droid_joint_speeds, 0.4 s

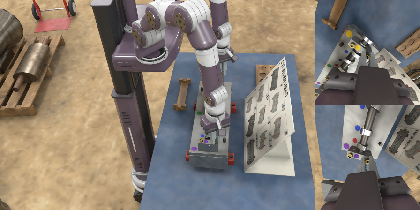R joints 43 43 15 107 -1 14 -161, 326 -437 189, 0 0 -100, 88 48 0, 12. L joints -42 54 -6 121 0 11 161, 325 -48 189, 0 0 -100, 88 48 0, 12. Torso joints 897. Base. Camera 386 -1273 1196, -22 69 -69, 98 19 -12

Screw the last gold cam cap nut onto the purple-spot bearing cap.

[0.01, -0.01, 0.04, -0.03, 0.04, -0.02, 1.84, 1.00, -0.01, -0.02, 0.07, -0.03, -0.04, -0.03, -1.82, 1.00, 0.000, 0.000, 0.000, 0.000]
